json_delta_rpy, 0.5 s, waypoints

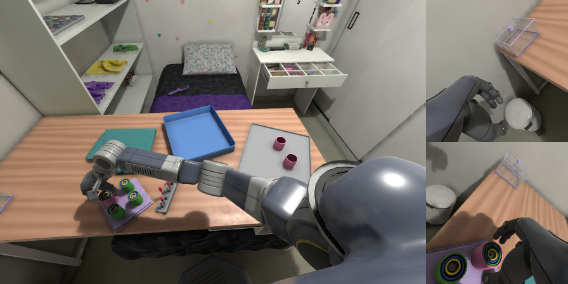R 513 207 79, -2 -1 -100, 42 91 -1, 61, tips 15 9 124, 24 85 125, 6 84 125, -10 41 64, -22 40 58. L 342 495 166, 0 0 -100, -61 -80 0, 29, tips 14 -25 124, 24 -69 125, 6 -69 125, -10 -40 66, -21 -39 60. Base. Head -26 49. Camera 104 -32 665, 59 -29 -75, -44 -90 0

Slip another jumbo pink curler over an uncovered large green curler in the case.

{"right": {"position": {"x": -23.6, "y": -88.9, "z": 26.1}, "rotation": {"roll": 0.1, "pitch": -0.3, "yaw": -8.0}, "grip": 0.64, "thumb": {"thumb_x": 0.1, "thumb_y": -0.2, "thumb_z": 0.0}, "index": {"index_x": 0.0, "index_y": 0.2, "index_z": 0.0}, "middle": {"middle_x": 0.0, "middle_y": 0.2, "middle_z": 0.0}, "ring": {"ring_x": 0.0, "ring_y": -0.2, "ring_z": 1.8}, "little": {"little_x": 0.4, "little_y": -0.2, "little_z": 0.9}}, "left": {"position": {"x": -0.1, "y": -0.5, "z": 0.3}, "thumb": {"thumb_x": 0.0, "thumb_y": -0.1, "thumb_z": 0.0}, "middle": {"middle_x": 0.0, "middle_y": -0.1, "middle_z": 0.0}, "ring": {"ring_x": -0.1, "ring_y": -0.1, "ring_z": -0.3}, "little": {"little_x": 0.3, "little_y": 0.1, "little_z": 0.0}}, "base": {"forward": 0.0, "left": 0.1, "turn_left": 0.0}}
